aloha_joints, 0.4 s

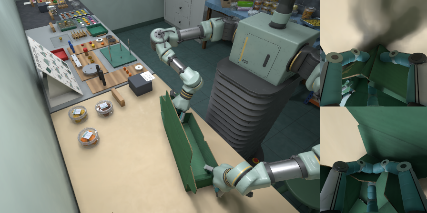R joints 88 30 -113 124 -164 93 114, 487 -114 39, 50 -1 -87, -70 59 -41, 0, tips 0 -7 131, 4 2 131, -13 2 133. L joints 90 42 -112 76 -78 77 50, 532 224 41, -15 -41 -90, 62 67 -41, 30, tips 0 23 135, 18 -7 134, -21 -16 141. Torso joints 323. Base. Camera 898 381 805, -40 -58 -72, -81 58 -2
[1.565, 0.725, -1.952, 1.327, -1.369, 1.335, 0.881, 0.21, 0.000, 0.023, 0.135, 0.018, -0.007, 0.134, -0.021, -0.016, 0.141, 1.527, 0.521, -1.971, 2.158, -2.862, 1.625, 1.983, 0.00, 0.000, -0.007, 0.131, 0.004, 0.002, 0.131, -0.013, 0.002, 0.133, 0.323, 0.000, 0.000, 0.000]

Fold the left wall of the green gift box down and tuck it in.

[1.563, 0.705, -1.949, 1.311, -1.364, 1.342, 0.884, 0.10, 0.000, 0.013, 0.123, 0.006, -0.003, 0.121, -0.008, -0.001, 0.131, 1.517, 0.523, -1.975, 2.146, -2.860, 1.614, 1.980, 0.07, 0.000, 0.008, 0.118, -0.015, -0.008, 0.111, 0.013, -0.008, 0.110, 0.323, 0.000, 0.000, 0.000]
